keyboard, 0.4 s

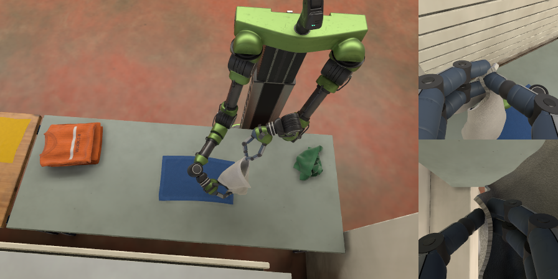R 138 1599 395, 87 49 -7, 4 8 100, 0, tips 0 -10 147, 12 7 148, -12 5 148. L 184 1190 446, -55 47 -69, -78 0 62, 0, tips 0 4 140, 12 -6 144, -12 -6 144. Base. Camera 2599, 1 91 40, 100 -2 0

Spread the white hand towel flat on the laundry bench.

R> a4 r39 w6 k7 q4 j12 L> d56 f10 s10 i3 q9
